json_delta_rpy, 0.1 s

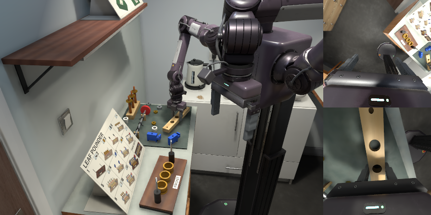R 153 -470 45, 0 1 -100, -54 84 1, 42. L 432 297 575, 0 0 -100, 0 -100 0, 110. Base. Camera 796 682 930, -36 -77 -52, -89 45 -4

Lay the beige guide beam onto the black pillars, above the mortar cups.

{"right": {"position": {"x": 12.6, "y": 11.4, "z": 14.4}, "grip": 0.31}, "left": {"position": {"x": -0.6, "y": 0.2, "z": 0.1}}}
